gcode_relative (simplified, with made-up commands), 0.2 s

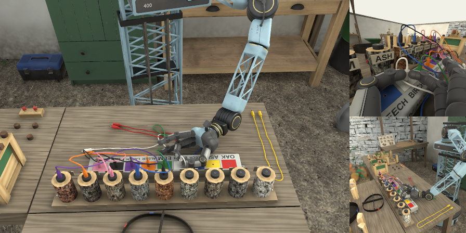R 748 -85 872, 48 -87 -7, -88 -48 1, 3, tips 0 -16 160, 30 95 176, 0 11 162, -30 95 176. Camera 1418 -291 1751, -70 19 -69, 28 96 -1

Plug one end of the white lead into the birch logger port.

G91 G1 X0.0 Y0.0 Z0.0 A0.0 B0.0 C0.0 S0.0
M100 (thumb) 0.0 -18.3 11.5
M100 (index) 0.0 16.9 -8.9
M100 (middle) 0.0 28.4 19.9
M100 (ring) 0.0 17.8 -8.6
